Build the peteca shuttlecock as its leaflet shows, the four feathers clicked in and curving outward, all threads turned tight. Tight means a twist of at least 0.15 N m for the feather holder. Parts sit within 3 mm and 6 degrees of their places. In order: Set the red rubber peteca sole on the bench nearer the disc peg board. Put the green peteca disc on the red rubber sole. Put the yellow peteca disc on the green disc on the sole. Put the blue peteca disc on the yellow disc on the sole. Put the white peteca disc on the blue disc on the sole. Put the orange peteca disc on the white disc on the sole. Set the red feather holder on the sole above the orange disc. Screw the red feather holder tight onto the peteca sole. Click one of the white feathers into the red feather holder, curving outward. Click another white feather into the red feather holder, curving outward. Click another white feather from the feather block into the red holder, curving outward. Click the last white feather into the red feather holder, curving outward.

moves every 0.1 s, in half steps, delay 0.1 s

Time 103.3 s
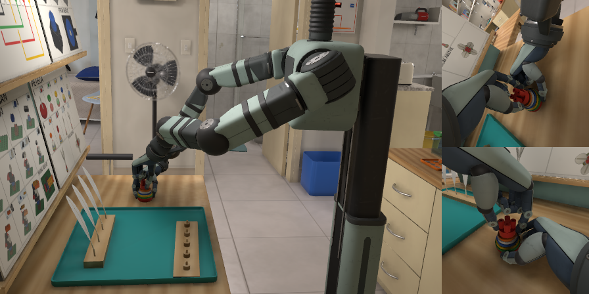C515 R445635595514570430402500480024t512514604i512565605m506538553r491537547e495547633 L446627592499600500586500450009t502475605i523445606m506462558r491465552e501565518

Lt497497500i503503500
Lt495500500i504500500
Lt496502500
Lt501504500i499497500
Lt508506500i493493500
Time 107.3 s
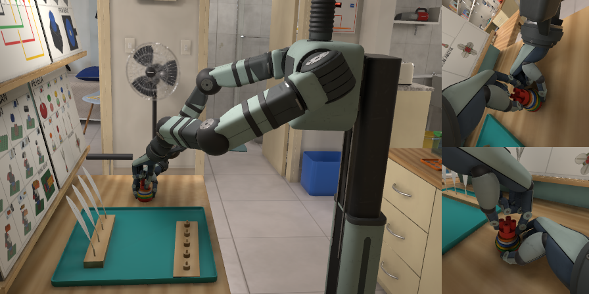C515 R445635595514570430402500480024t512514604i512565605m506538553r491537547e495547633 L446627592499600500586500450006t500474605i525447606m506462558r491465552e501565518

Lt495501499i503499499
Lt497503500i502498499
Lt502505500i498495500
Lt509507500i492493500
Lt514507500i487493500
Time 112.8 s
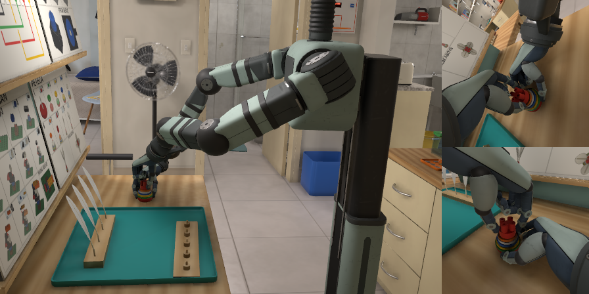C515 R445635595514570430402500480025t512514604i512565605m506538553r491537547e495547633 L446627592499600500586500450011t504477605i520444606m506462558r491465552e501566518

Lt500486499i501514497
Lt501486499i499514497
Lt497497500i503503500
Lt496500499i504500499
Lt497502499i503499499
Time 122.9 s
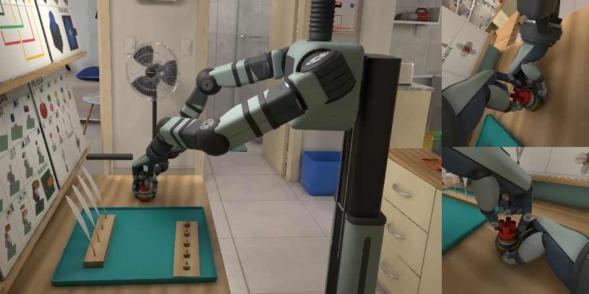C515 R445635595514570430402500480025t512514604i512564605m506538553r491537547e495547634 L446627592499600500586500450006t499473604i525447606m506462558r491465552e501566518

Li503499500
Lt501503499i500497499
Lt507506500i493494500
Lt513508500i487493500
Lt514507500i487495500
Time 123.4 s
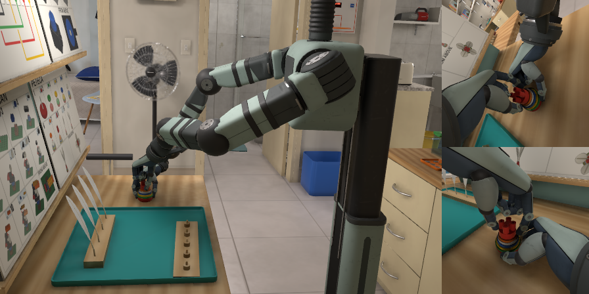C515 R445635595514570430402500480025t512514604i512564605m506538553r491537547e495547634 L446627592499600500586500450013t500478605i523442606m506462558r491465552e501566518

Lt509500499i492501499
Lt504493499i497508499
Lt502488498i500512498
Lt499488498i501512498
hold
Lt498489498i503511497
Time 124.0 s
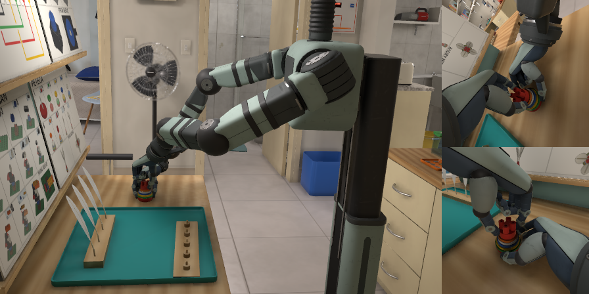C515 R445635595514570430402500480025t512514604i512564605m506538553r491537547e495547634 L446627592499600500586500450014t511479604i513443606m506462558r491465552e501566518

Lt498488498i504512497
Lt497488498i505512497
Lt497487498i504513497
Lt497486498i503514497
Lt498486499i501514497
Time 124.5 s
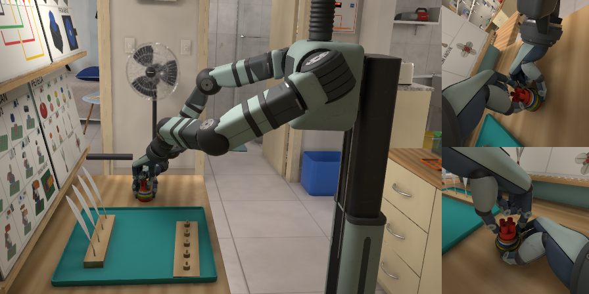C515 R445635595514570430402500480025t512514604i512564605m506538553r491537547e495547634 L446627592499600500586500450012t506477605i519444606m506462558r491465552e501566518

Lt500486499i500514497
Lt497497499i503504499
Lt496499499i503501499
Lt496501499i504499499
Lt499503500i501497500
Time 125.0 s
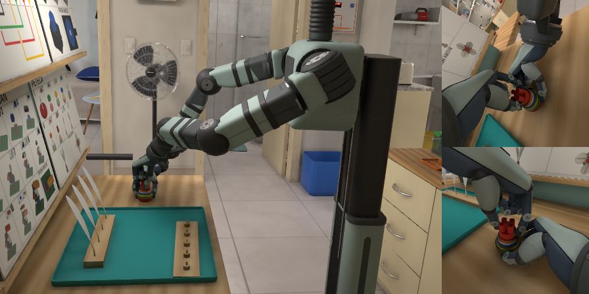C515 R445635595514570430402500480025t512514604i512564605m506538553r491537547e495547633 L446627592499600500586500450006t497473604i527447606m506462558r491465552e501566518

Lt504507500i495494500
Lt511508500i489493500
Lt514507500i486494500
L501500498t511502500i490499500
Lt506496499i495505499
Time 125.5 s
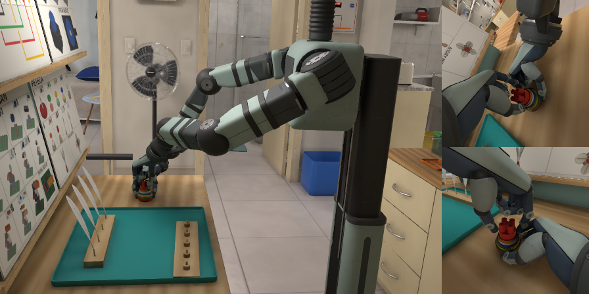C515 R445635595514570430402500480025t512514604i512564605m506538553r491537547e495547634 L446627592499600500586500450017t506481604i518440606m506462558r491465552e501566518

L503498499t503490498i499511498
Lt502488498i501512498
Lt499489498i502511498
Lt498489498
Lt497489498i503511497
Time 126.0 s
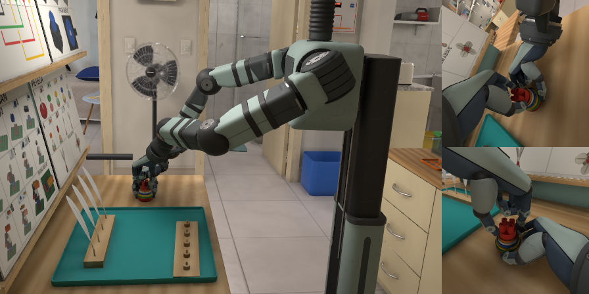C515 R445635595514570430402500480025t512514604i512564605m506538553r491537547e495547634 L446628592499600500586500450014t511479604i513443606m506462558r491465552e502566518

Lt497488498i504512497
Lt497487498i504513497
Lt498486498i504513497
Lt498486498i502514497
Lt500486499i501514497
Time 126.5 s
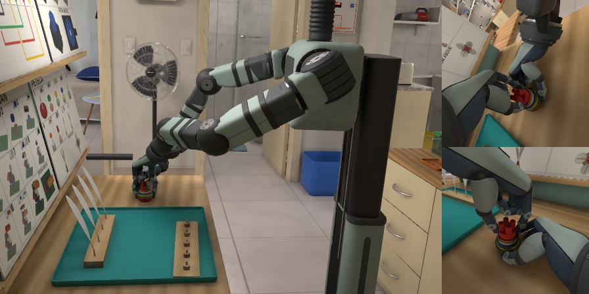C515 R445635595514570430402500480025t512514604i512564605m506538553r491537547e495547634 L446628592499600500586500450010t503476604i521445606m506462558r491465552e502566518

Lt501486499
Lt496498500i503503499
Lt495501499i504500499
Lt497502499i503499499
Lt502505500i498496500
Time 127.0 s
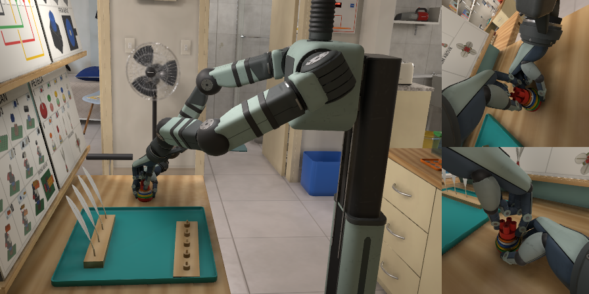C515 R445635595514570430402500480025t512514604i512564605m506538553r491537547e495547634 L446627592499600500586500450007t497474605i527447606m506462558r491465552e502566518

Lt509508500i491493500
Lt513508500i486493500
Lt513504500i488497500
Lt508499500i493502500
Lt504492499i498509499
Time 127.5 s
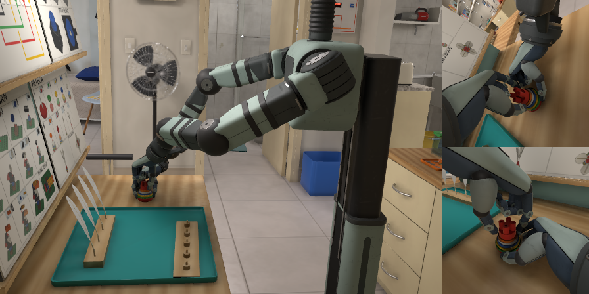C515 R445635595514570430402500480025t512514604i512564605m506538553r491537547e495547634 L446628592499600500586500450018t510482604i514440606m506462558r491465552e502566518

Lt502488498i500512498
Lt499488498i501512498
Lt498489498
Lt498489498i503511497
Lt497488498i504512497
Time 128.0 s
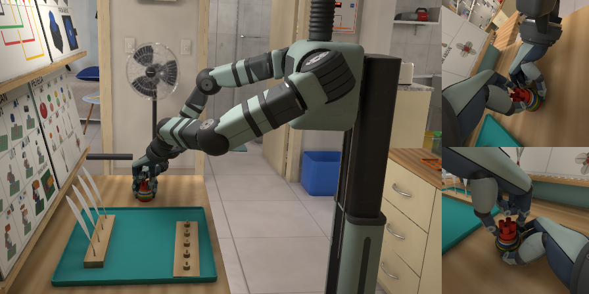C515 R445635595514570430402500480025t512514604i512564605m506538553r491537547e495547634 L446627592499600500586500450014t510479605i513443606m506462558r491465552e502566518

Lt497487498i505512497
Lt496486498i504513497
Lt497485498i503514497
Li501514497
Lt501486498i500514496
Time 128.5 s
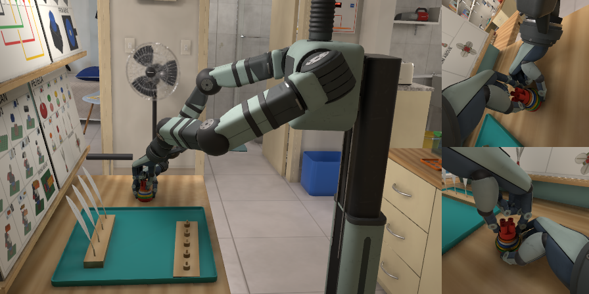C515 R445635595514570430402500480025t512514604i512564605m506538553r491537547e495547634 L446627592499600500586500450010t503476605i521445606m506462558r491465552e501566518

Lt496497499i503504499
Lt494499499i504501499
Lt494501499i503499499
Lt499503500i500496500
Lt506507500i494493500
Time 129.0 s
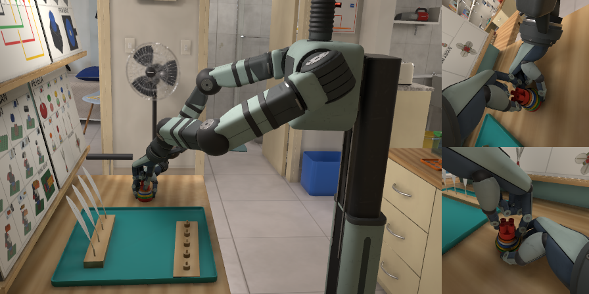C515 R445635595514570430402500480025t512514604i512564605m506538553r491537547e495547634 L446628592499600500586500450007t495474604i528447605m506462558r491465552e502566518

Lt512508500i488492500
Lt514507500i487495500
Lt510501500i491500500
Lt505494499i496507499
Lt502488498i499512498
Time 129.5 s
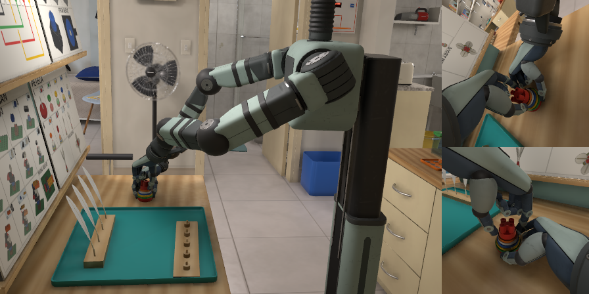C515 R445635595514570430402500480025t512514604i512564605m506538553r491537547e495547634 L446628592499600500586500450019t510482604i514439606m506462558r491465552e502566518

Lt502488498i501512498
Lt499489498
Lt498489498i503511498
Lt497488498i504511497
Lt496488498i504512497
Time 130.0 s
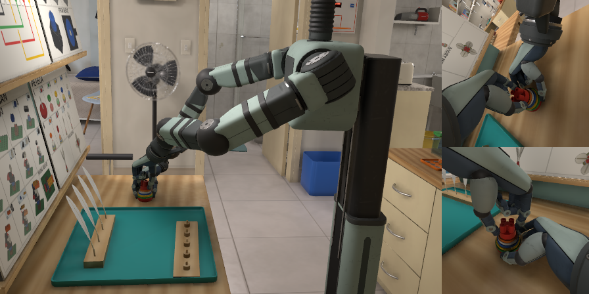C515 R445635595514570430402500480025t512514604i512564605m506538553r491537547e495547634 L446627592499600500586500450013t510479605i514443606m506462558r491465552e501566518

Lt496487498i504513497
Lt496486498i503513497
Lt497485498i503514497
L503500499t498485498
Li499514497
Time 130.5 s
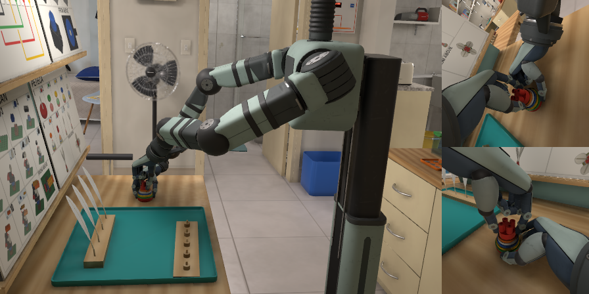C515 R445635595514570430402500480025t512513604i512565605m506538553r491537547e495547634 L446627592499600500587500450010t504476606i523446606m506462558r491465552e501566518

Lt499491499i500508498
Lt494496499i502503499
Lt492499498i504499499
Lt495501499i501497499
Lt504505500i496494500
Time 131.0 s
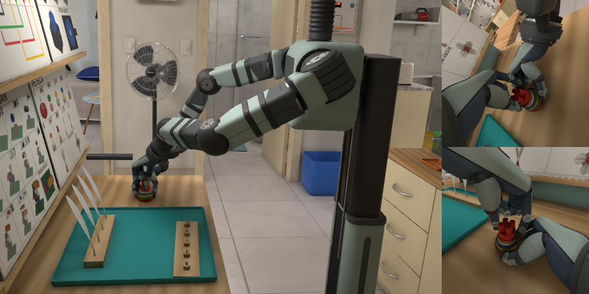C515 R445635595514570430402500480028t512512604i512566605m506538553r491537547e495547634 L446628592499600500586500450008t496475604i528446605m506462558r491465552e502566518

Lt511508500i489493500
Lt514507500i486494500
Lt499499500i501501500
Lt502500500i499500500m500501503r500501501
Lt506502499i496499499m499501504r500501503
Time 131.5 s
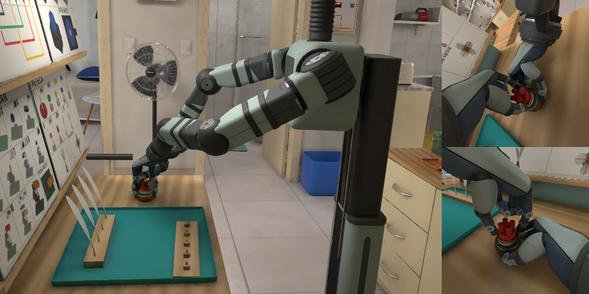C515 R445635595514570430402500480028t511511604i512566605m506538553r491537547e495547634 L446628592499600500586500450017t505481605i519440606m506462558r491465552e502566518

hold
Li496499500
Lt501495500i498501500m500500501
Lt500495500i499505500
Lt500498500i499506500
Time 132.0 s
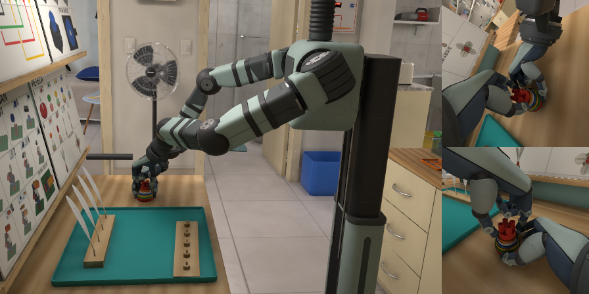C515 R445635595514570430402500480028t511511604i512567605m506538553r491537547e495547634 L446628592499600500586500450018t512481604i513439605m505464562r491466555e501566518

Lt501501500i500504500
Lt501493499i501505499
Lt502477493i503519494m500500498r500500498
Rt503522496 Lt504464485i506531486m500500497
Lt505461481i507535481r500500498
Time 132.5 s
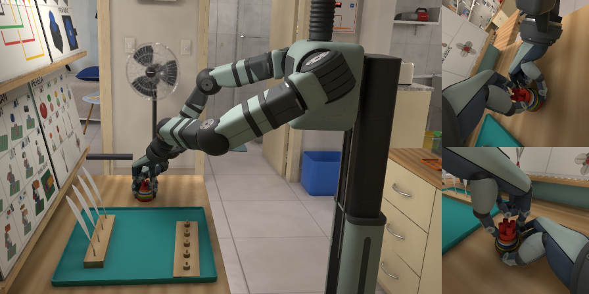C515 R445635595514570430402500480028t511511604i512567605m506538553r491537547e495547634 L446628592499600499586500450013t512479604i512443605m505464561r491466554e501566518

L503498499500506500500t505464483i507534482m500500497r500500498
L503498499500514500500t504472489i505527488r500500498
L503498499500520500500t504480494i504520493m500500497r500500498
L503498499500524500500t503481494i503519493r500500498
L504498500500524500500t503476492i503523491m500500497r500500498
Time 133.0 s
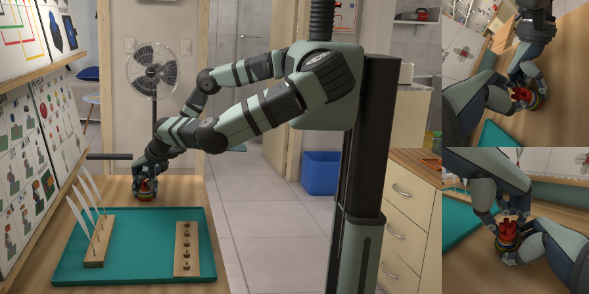C515 R445635595514570430402500480029t512511604i512566605m506538553r491537547e495547634 L446628591499600499579500439012t513478604i513444605m505464556r491466551e500564517

L504498500502524501500t502472489i504527489r500499498e498496499
L504498500502526501500t503469487i506530487m500500498r500499498
L504498500500526500500t502466484i506533483m500499498r500499498
L504500500500524500500t502464482i507536480
L504500501500524500500m500499499r500499499
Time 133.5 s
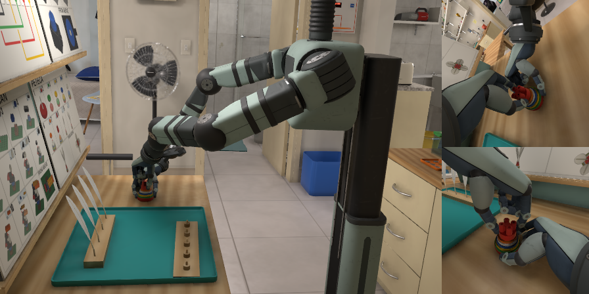C515 R445635596514570430402500480029t512510604i512566605m506538553r491537547e495547634 L446628591499600500566500425010t515476604i512443605m505463553r491465548e500562516

L504498501500526500500
L506498502500526500500t501465482
L506498500501520498500
L506498500501512498500
hold
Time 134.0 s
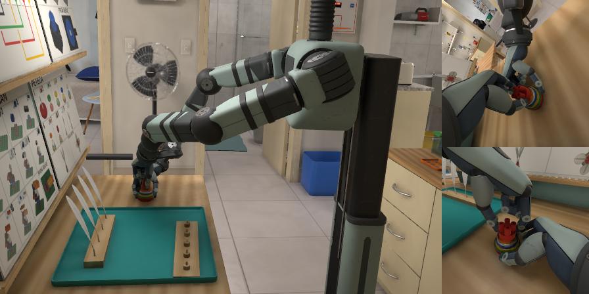C515 R445635596514570430402500480029t512510605i512566605m506538553r491537547e495547634 L446628591500600500550500414010t515476604i512443605m505462553r491464547e498559518

hold
L506498500500508500500t500466483
L504498500502516501500
L506500500500520500500
L506500500500520500500
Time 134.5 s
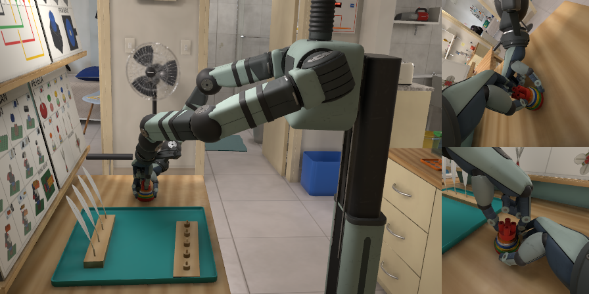C515 R445635596514570430402500480029t513510605i512566605m506538553r491537547e495547634 L446628591499600501544501410010t513476604i512444605m505462553r491464547e497558519

hold
hold
L504498500500502500500
Rt500523496i503481497
hold
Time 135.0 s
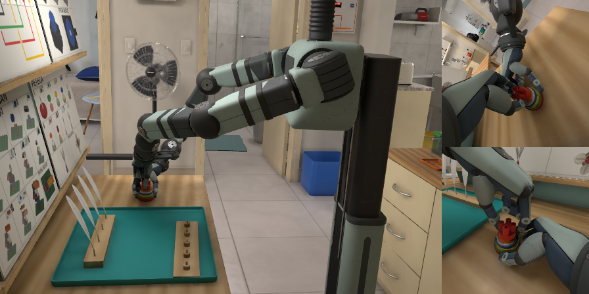C515 R446635596514570430402500480029t513510605i512566605m506538553r491537547e495547634 L446628592499600500537501407010t511475604i513444605m505462553r491464547e497556521

hold
L505500498500506500500
L505500498500514500500
L506500500500518500500
L506498500500516500500
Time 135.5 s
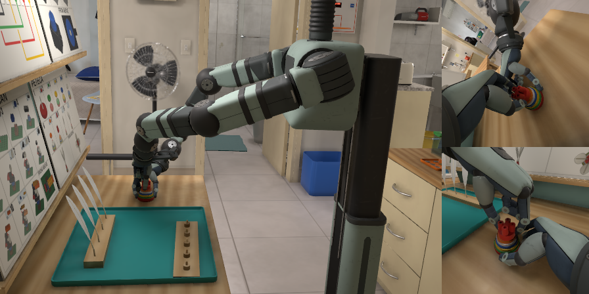C515 R446635596514570430402500480029t512510605i513566605m506538553r491537547e495547634 L446628591499600501531501405010t511475604i513444605m505462553r491464547e497555522

L504498500500510500500
hold
L505498498500502500500
hold
L505500498500502500500
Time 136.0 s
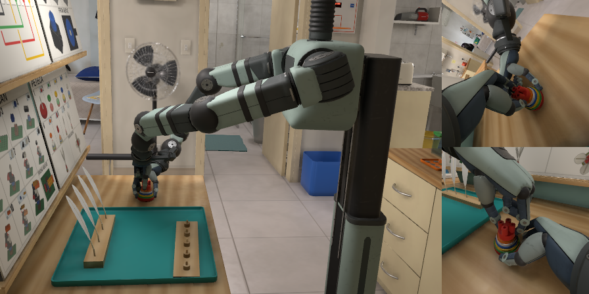C515 R446635596514570430402500480030t512510605i513566605m506538553r491537547e495547634 L446628592499600501525501403010t511475604i513444605m505462553r491464547e496553525

L506500500500508500500
L507500498500516500500
L509502499498520499500
Rt502524496 L507502498498518499500
L507500498500512500500e511490551
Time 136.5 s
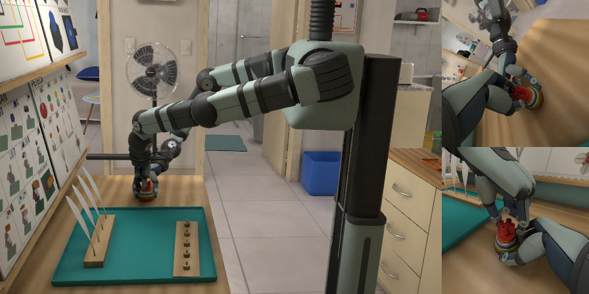C515 R446635595514570430402500480030t512510605i513566605m506538553r491537547e495547634 L445628592499600500515500401010t511476604i513444605m505462553r491464547e497551530

Lt505466483i507536480
L508500496
hold
Rt502528494i502477495
Rt503538488i504467489
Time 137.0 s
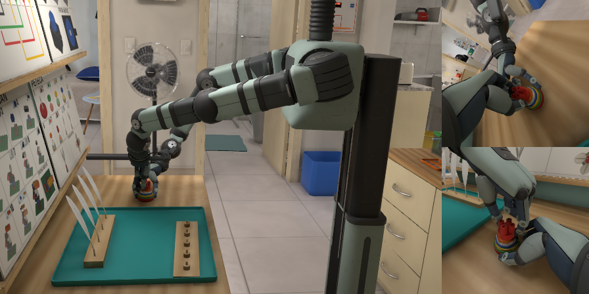C515 R446635596514570430402500480029t513510605i513566605m506538553r491537547e495547634 L445628592499600501512501401010t511476604i513444605m505462553r491464547e498550536

R501498496500498500500t503540487i504466488
R500498496500492500500t503541486i505465487
R500498496501486498500 Lt505467484i507534481
R498496493500480500500
R498496493500478500500
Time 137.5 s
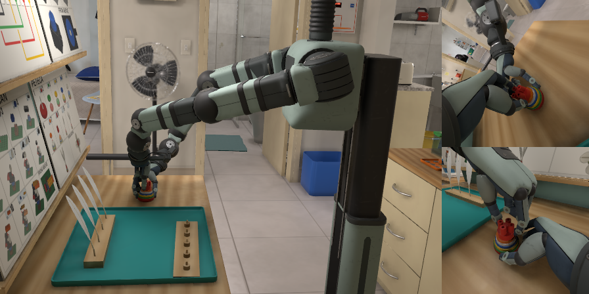C515 R445636596519570432404501474028t512511605i516565606m506538553r491537547e496549634 L445628592499600501512501401010t514476604i513445605m505462553r491464547e498550536

R499496491500480500500
R500496487500480500500t505540487 Lt501465483
R501496479497478501500e541578505
R500496487499480502500e552590502
R502496501t507541486e539562499
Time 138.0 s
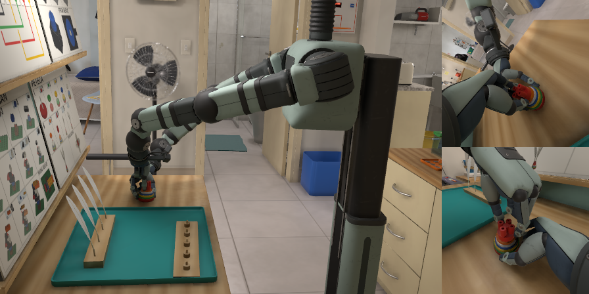C515 R445636594531570436410500456029t511510605i517564605m506538553r491537547e501561636 L445628591499600500512500401010t516477604i513446604m505462553r491464547e498550536

Re516526497
hold
Lt499465483
L505498498500500500500
R506496496
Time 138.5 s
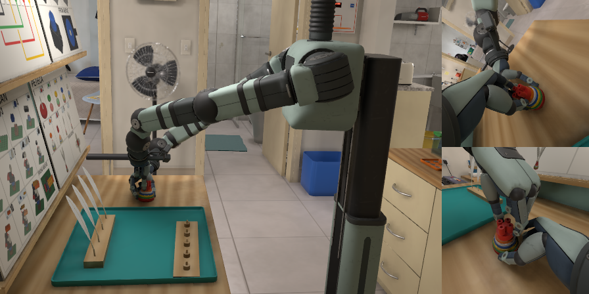C515 R445636595533570437411500454029t514510605i517564605m506538553r491537547e506569636 L445627591499600500512500401010t515477604i513446604m505462553r491464547e498550536

hold
hold
hold
Rt505540486i500466487 L506496496
hold
hold
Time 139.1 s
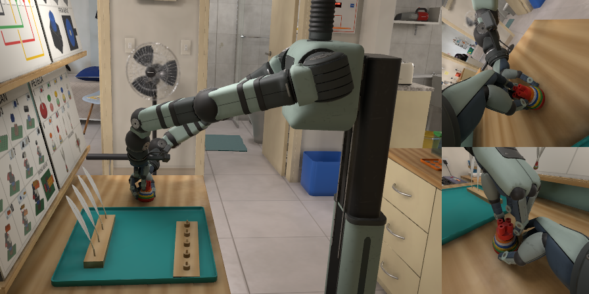C515 R444636595532570437411500454028t515510605i516565605m506538553r491537547e506569636 L445627591499600500512500401010t515476604i513446604m505462553r491464547e498549536

hold
hold
Lt499479493i503520492
Lt500498500i500502500
Lt501500500i500499500
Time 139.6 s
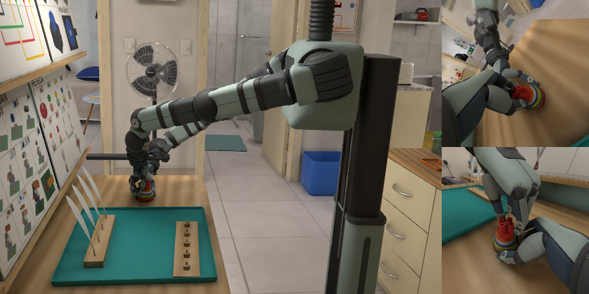C515 R444636595532570437411500454029t517510605i514565605m506538553r491537547e506569636 L444627591499600500512500401010t513477604i513446604m505462553r491464547e498549536

Lt500500499
Lt500499499i500500499
Lt500499500i500499500
Lt500502500i500496500
Rt501540486 Lt500505500i500493501m500501504r500501504
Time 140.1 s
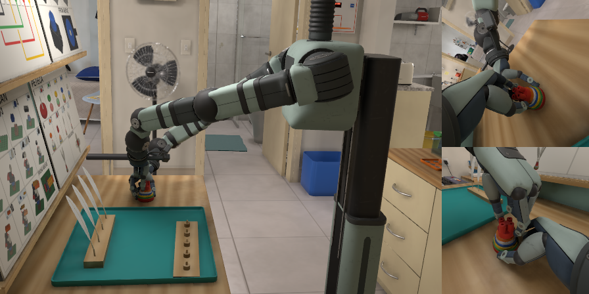C515 R445636595533570437411500454029t517510605i514565605m506538553r491537547e506569636 L445627591499600500512500401016t513481604i512442605m505462553r491464547e498549537

Lt500505500m500500505
Lt500503500i500497500m500500505r500501504
L508498496500496500500t499500500i500501500m500500505r500501504
L511500500500490500500t500499500i500501500m500500504r500501504
L513498500500480500500m500501503
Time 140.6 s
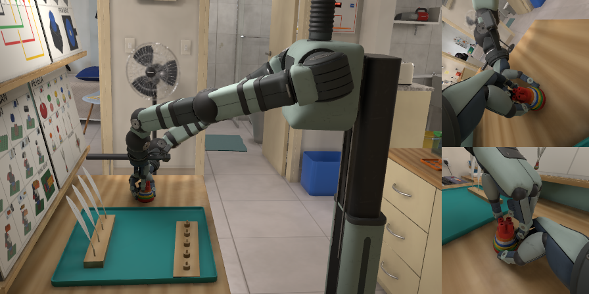C515 R445636595533570437411500454028t516510605i514565605m506538553r491537547e506569636 L445628591500600500515500401021t512484604i512438605m505463560r491466554e498551533

L509494499502470501500m500500502
L505492498502464501500
L503492497502460501500t500499500
L503492499503460499500
Rt501540486 L503494499501462498500
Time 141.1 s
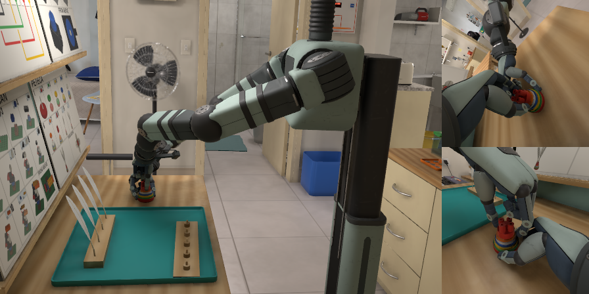C515 R445636595533570437411500454028t516510605i514565605m506538553r491537547e506569636 L446627591499600500542500409021t512484604i512438605m505463562r491466555e498558520

L504494501500462500500t500499500
L503494499500460500500
L503494499500460500500t500498500
L503494499500462500500t500499500
L503496499500462500500
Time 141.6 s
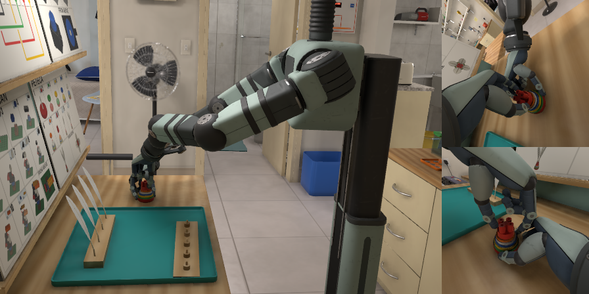C515 R445636595533570437411500454028t515511605i514565605m506538553r491537547e506569636 L446626592500600500572500430021t512484604i512438605m505463562r491466555e500562516

L503496499500462500500
R505496498 L502496501500464500500
L503496499500468500500
L503496499500474500500
L503496499500480500500
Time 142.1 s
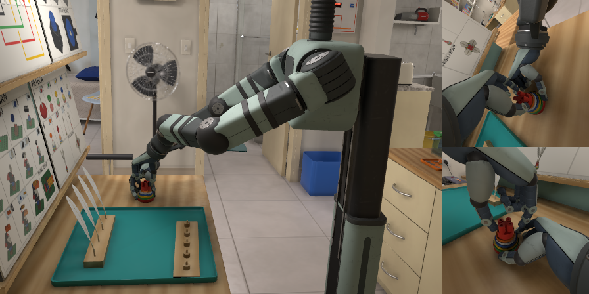C515 R445636595533570437411500454028t515511605i514565605m506538553r491537547e506569636 L446625592500600500590500456020t512483604i512438605m505463562r491466555e501565518

L503496499500486500500
L503498497500490500500
L503498497500494500500
hold
hold
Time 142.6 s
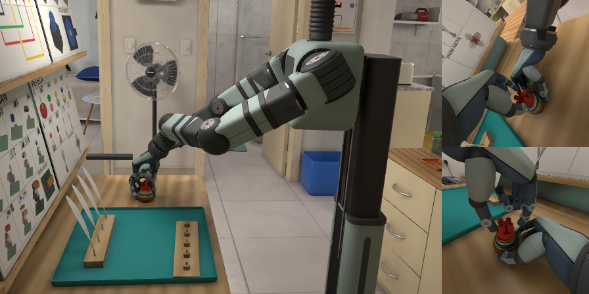C515 R445636595533570437411500454028t515511605i514565605m506538553r491537547e506569636 L446625592500600500594500466020t512483604i512438605m505463562r491466555e502566520

hold
L503500497500504500500t500499500i500501500
L505500493502508501500t501493499i501506499m500500499
L505500491501510503500t500499500i500501500m500500501
L507498494499510502500t500496499i500504499m500500501
Lt501488497i502512497m500500498r500500498
